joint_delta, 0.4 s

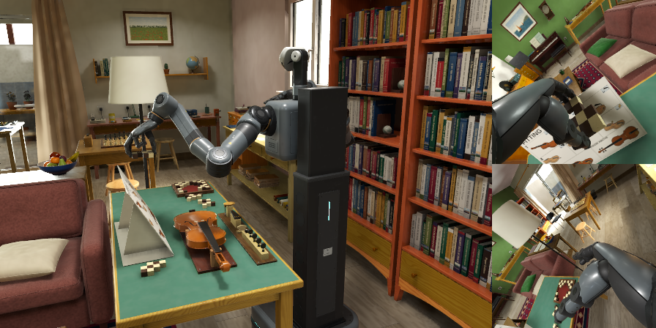R joints 28 42 10 129 83 -83 87, 518 -130 461, -10 94 -33, 95 0 -30, 96, tips 17 -13 122, 29 106 123, 6 107 125, -18 107 121. L joints -42 50 65 129 41 -107 61, 201 662 329, -1 1 -100, -9 -100 -1, 78, tips 16 1 124, 28 -94 125, 6 -94 125, -13 -42 57. Torso joints 626. Camera -1361 962 661, 87 -43 -25, -45 -89 -2

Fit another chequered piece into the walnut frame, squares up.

R499500500500500500499500 L511646335518526513731485t501484501i499508501m500506500r500501500
